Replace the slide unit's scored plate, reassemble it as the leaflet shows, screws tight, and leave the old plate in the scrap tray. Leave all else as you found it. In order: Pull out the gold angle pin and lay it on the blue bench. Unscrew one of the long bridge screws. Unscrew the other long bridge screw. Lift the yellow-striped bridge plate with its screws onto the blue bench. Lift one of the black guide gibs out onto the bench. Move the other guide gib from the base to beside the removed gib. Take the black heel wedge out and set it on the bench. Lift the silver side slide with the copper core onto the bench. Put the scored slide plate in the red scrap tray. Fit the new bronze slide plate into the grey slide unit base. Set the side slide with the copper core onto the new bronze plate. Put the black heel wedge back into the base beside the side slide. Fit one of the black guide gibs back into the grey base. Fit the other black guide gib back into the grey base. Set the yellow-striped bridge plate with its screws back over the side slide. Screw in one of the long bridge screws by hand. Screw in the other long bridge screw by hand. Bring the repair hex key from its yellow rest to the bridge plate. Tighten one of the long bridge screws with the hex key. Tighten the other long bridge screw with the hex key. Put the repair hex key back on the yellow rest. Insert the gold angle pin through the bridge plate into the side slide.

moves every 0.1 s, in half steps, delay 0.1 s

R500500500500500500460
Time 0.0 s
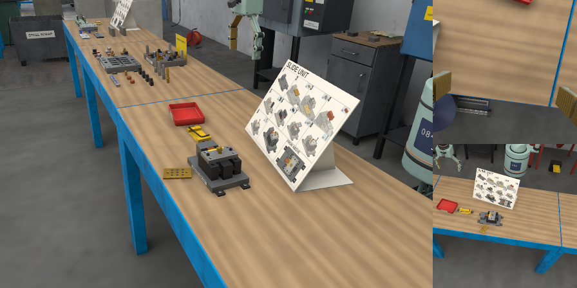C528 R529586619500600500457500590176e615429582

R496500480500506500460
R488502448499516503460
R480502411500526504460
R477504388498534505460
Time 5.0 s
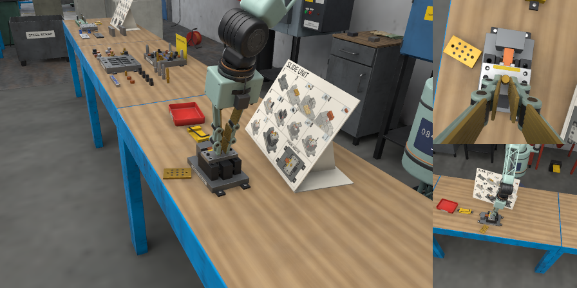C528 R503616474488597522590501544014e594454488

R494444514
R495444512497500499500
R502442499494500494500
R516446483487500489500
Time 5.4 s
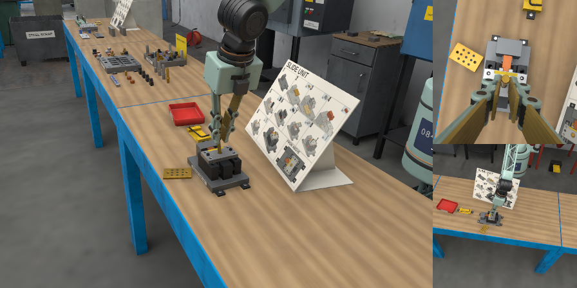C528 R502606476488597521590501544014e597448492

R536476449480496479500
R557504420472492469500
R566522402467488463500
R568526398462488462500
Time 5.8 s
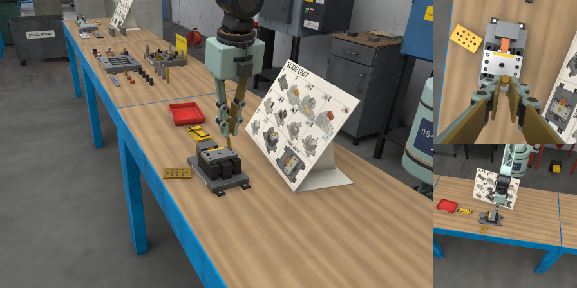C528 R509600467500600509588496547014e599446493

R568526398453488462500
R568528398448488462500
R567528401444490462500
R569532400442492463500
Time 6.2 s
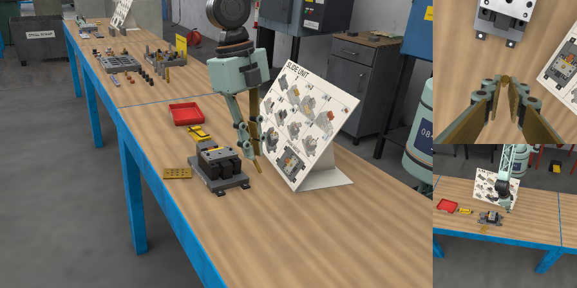C528 R524605446524596485581489557014e592454492

R570532402437494466500
R568534403436496468500
R558542417442500472500
R545550435453502475500
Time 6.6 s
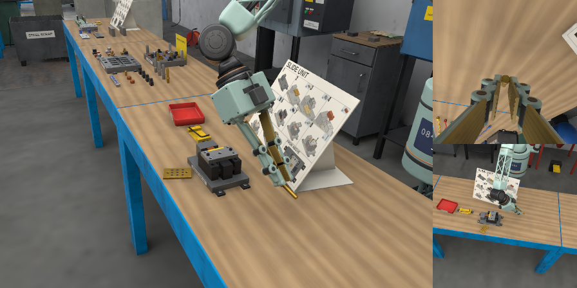C528 R538611425546576454575495566014e583468493

R528550463468504483500
R513542486483504489500
R505526497
hold
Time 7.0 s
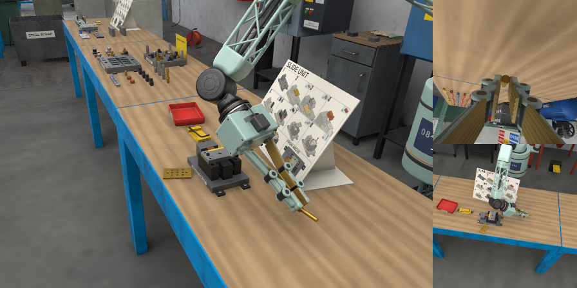C528 R545620416554557438575500566014e574484493

hold
hold
R514516484
R530534466
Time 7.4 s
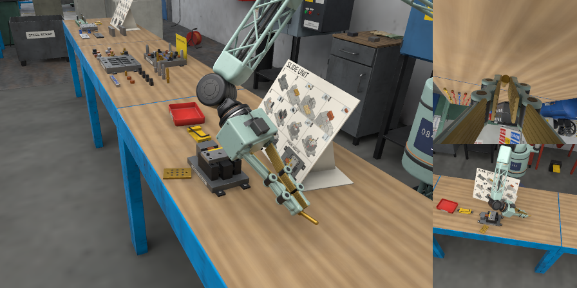C528 R545621416554556437576500565014e573485493

R538550453
R537552458498500501500
R523544474498502501500
R509532491
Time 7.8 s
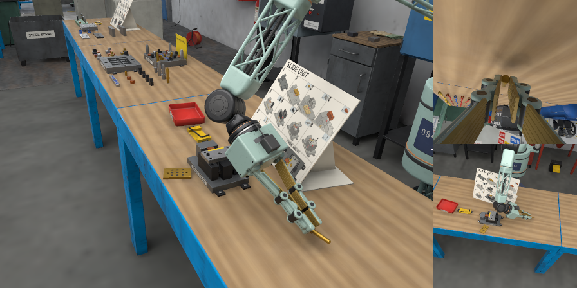C528 R552630408555556438575500566014e574490486

R500520500
R498514501
hold
hold
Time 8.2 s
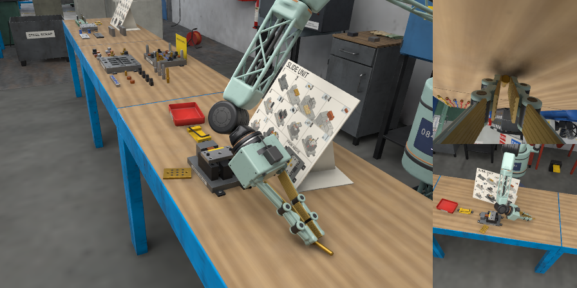C528 R553636407554555437576500565014e573494485

hold
R500500500500500500512
hold
hold
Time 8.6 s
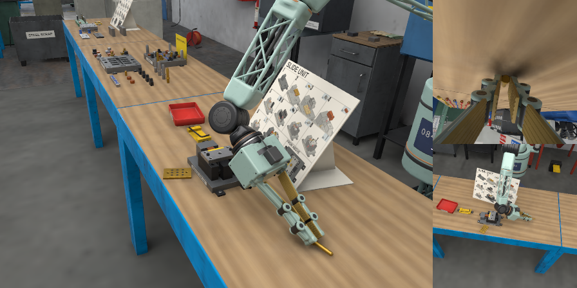C528 R553636407554556437576500565014e573493485

hold
hold
hold
R496492505
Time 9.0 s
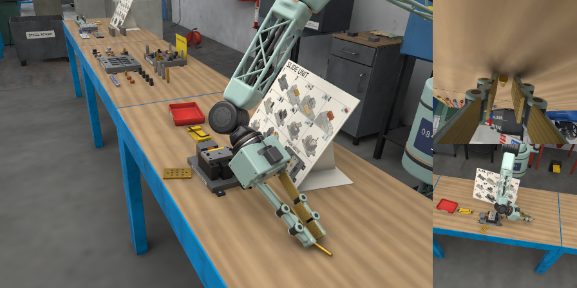C528 R553636407554556437576500565027e573493485

R489474513
R477454533505500504489
R464436555509498513500
R453434577519494524500
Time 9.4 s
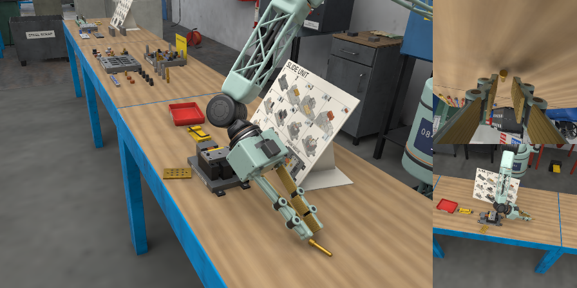C528 R550631410553557437576501565027e573489488

R444446595528490531500
R440460604536488533500
R441466606537488532500
R442466608538488534500
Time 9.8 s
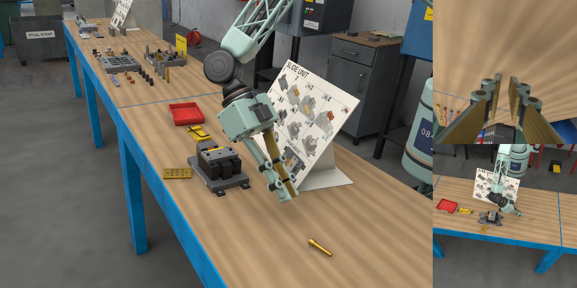C528 R539620429543575449573505568016e580470496

R440466609537488535500
R440466609537488535500
R440468609537488535500
R443470605536488533500
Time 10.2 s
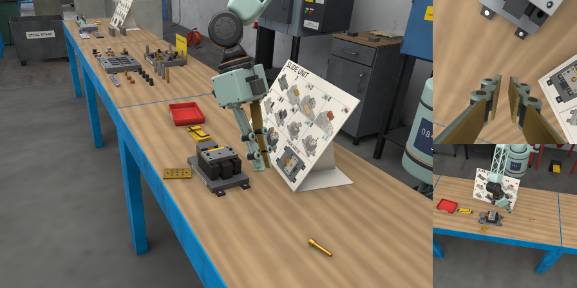C528 R527612451526592470567506574016e589455501

R441468606534488534500
R446480599532488531500
R455496582528490523500
R468518555522492516500
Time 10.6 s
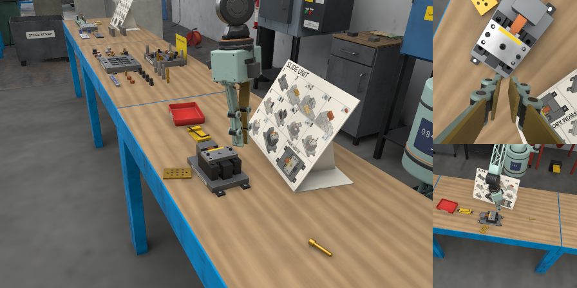C528 R515606473506599490559505580016e595445505

R484530529
R494528510509498504500
hold
hold
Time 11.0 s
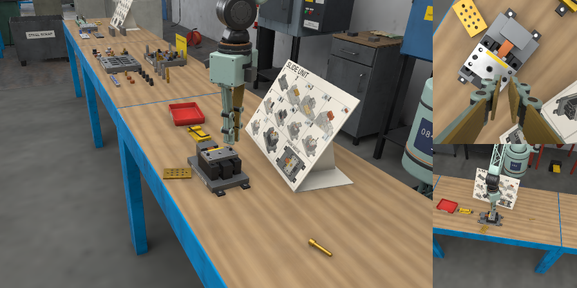C528 R511611481500600498556501583016e594446505

hold
R500502500
hold
R500502500
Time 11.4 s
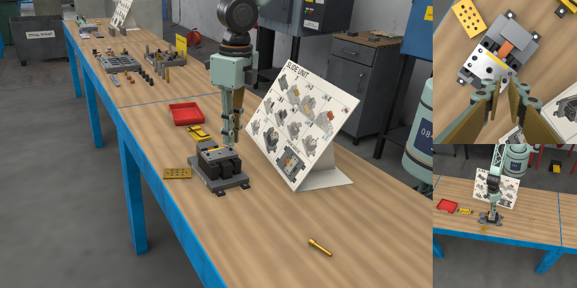C528 R510611480499600500556501583016e594447504

R500514500502500499500
R499528498501500497500
R497532499
R498524501
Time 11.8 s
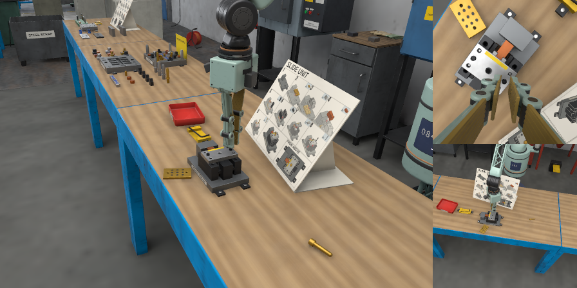C528 R510614480500600500556500583016e593449504

R500510500
R502504499500500500484
hold
hold
